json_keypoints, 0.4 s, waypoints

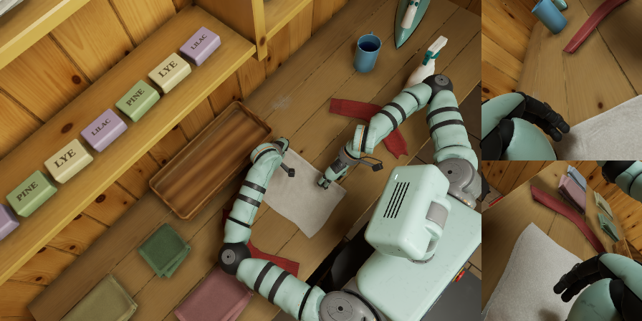R 361 -83 905, 0 0 -100, 26 96 0, 37, tips 13 15 105, 17 64 106, 4 64 105. L 543 -45 906, 1 0 -100, -41 91 -1, 38, tips 13 -14 105, 17 -65 105, 4 -64 105. Base. Camera 183 319 2059, 36 -20 -91, -70 -70 -12
{"right": {"points": [361.9, -83.4, 1024.5, 353.8, -110.4, 904.4, 369.0, -55.2, 904.6], "thumb": [12.8, 14.5, 104.6], "index": [17.5, 64.3, 105.6], "middle": [3.6, 64.4, 105.4]}, "left": {"points": [542.3, -44.8, 1025.5, 531.1, -19.1, 905.3, 554.8, -71.6, 905.7], "thumb": [12.7, -14.3, 104.5], "index": [17.4, -64.5, 105.4], "middle": [3.5, -64.3, 105.3]}, "base": [0.0, 0.0, 0.000]}

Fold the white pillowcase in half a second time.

{"right": {"points": [399.9, -80.2, 1021.9, 381.0, -101.3, 901.8, 420.0, -59.2, 902.0], "thumb": [12.9, 14.4, 104.6], "index": [17.4, 64.5, 105.6], "middle": [3.7, 64.2, 105.3]}, "left": {"points": [504.0, 6.0, 1022.8, 483.2, 24.6, 902.6, 526.7, -13.3, 903.0], "thumb": [12.8, -14.1, 104.5], "index": [17.4, -64.7, 105.4], "middle": [3.6, -64.4, 105.3]}, "base": [-0.2, 0.0, 0.000]}
